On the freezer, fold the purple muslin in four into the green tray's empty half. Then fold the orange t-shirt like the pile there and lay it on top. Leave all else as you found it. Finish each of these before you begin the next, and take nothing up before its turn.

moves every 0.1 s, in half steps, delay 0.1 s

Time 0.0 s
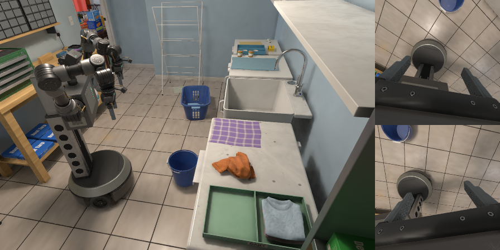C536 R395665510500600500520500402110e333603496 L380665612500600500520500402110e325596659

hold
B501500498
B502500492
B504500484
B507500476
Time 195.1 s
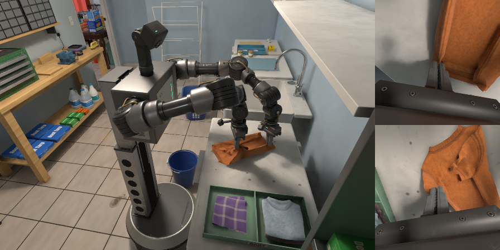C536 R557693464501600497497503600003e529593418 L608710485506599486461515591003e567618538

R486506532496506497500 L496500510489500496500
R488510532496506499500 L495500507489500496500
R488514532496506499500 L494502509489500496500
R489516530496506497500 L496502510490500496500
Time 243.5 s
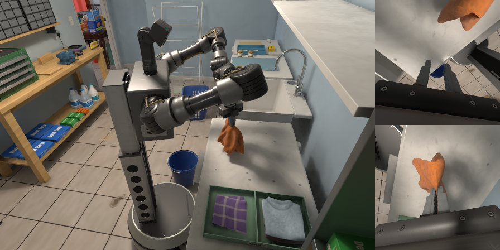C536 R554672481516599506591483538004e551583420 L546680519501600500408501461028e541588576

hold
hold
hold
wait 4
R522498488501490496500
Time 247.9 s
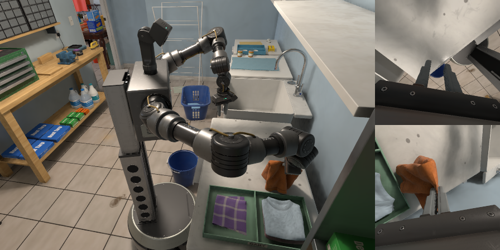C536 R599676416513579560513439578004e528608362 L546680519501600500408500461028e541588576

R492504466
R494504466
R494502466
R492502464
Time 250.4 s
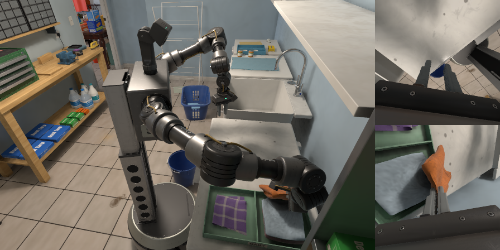C536 R592683382512580558512440579004e521610356 L546680519501600500408501461028e541588576

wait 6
R500500500
R499502496
R499504492498500502500
R498504487
R498504487e504508501
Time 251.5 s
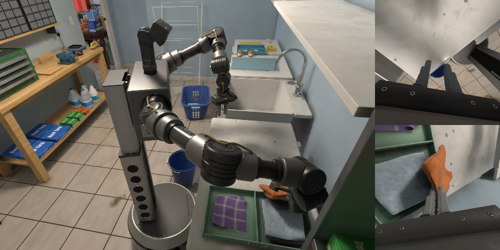C536 R592684381512581558513441580004e521610356 L546680519501600500408501461028e541588576

R498504489
R498506489
R498506489498500500500
R496506489
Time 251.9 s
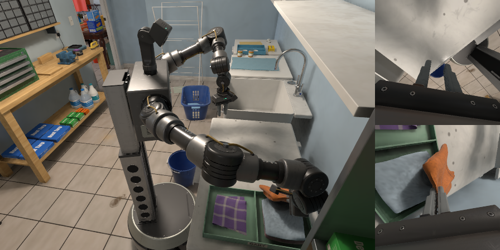C536 R591685379512581558513441580004e522611357 L546680519501600500408501461028e541588576

R496506489
R498506489
R498506489
R498506489498500502500
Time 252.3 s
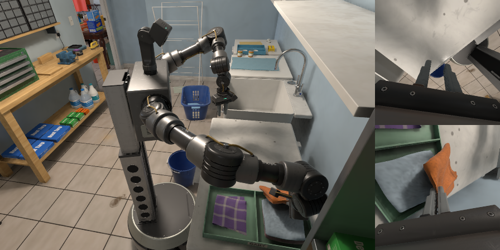C536 R591686377512581557513442580004e522612356 L546680519501600500408501461028e541588576

R498506489
R497506491
R498506489498500500500
R498508489
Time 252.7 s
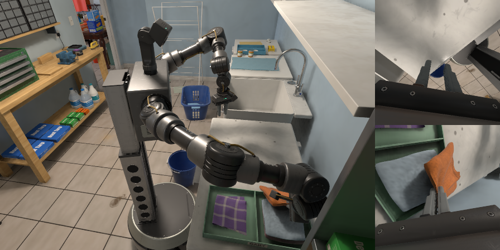C536 R590688375511582556513443581004e522612357 L546680519501600500408500461028e541588576

R498508489
R497508491498500500500
R497508491
R497508491e502510498
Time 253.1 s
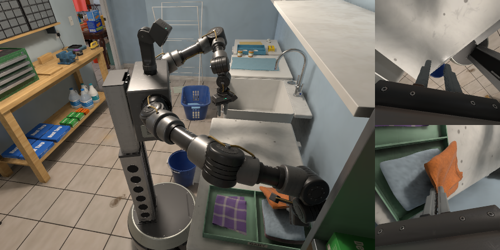C536 R590689373511583555513444582004e522613357 L546680519501600500408501461028e541588576

R496508489498500500500e502512500
R498508489
R497508491498500502500
R497508491
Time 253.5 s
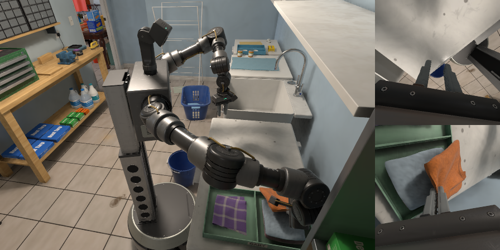C536 R590691371511583554513445582004e523615357 L546680519501600500408501461028e541588576

R497508491
R497508491498500500500
R497508491
R497508491498500500500
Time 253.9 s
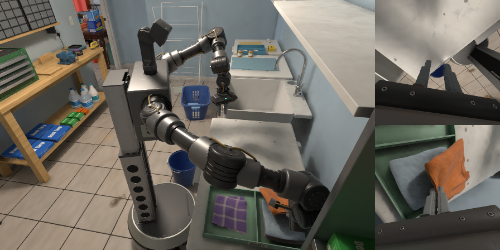C536 R589693369511584553514446583004e524615357 L546680519501600500408500461028e541588576

R497508491498500500500
R497508491
R497508491498500502500
R497508491498500502500
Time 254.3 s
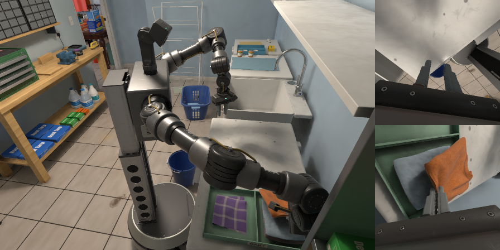C536 R589695367511585552514447584004e524616357 L546680519501600500408501461028e541588576

R497510491496500501500
R498510489
R498508489
R499506492498500500500
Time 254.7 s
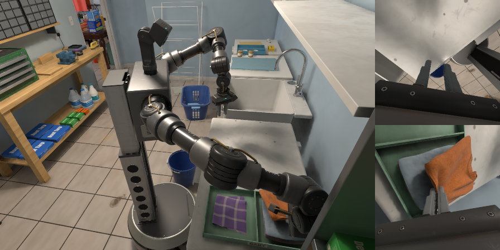C536 R588697365510586550515449585004e524616358 L546680519501600500408501461028e541588576

R499508492496500499500
R497508491e504512503
R497508491496500501500e507512505
R497510491
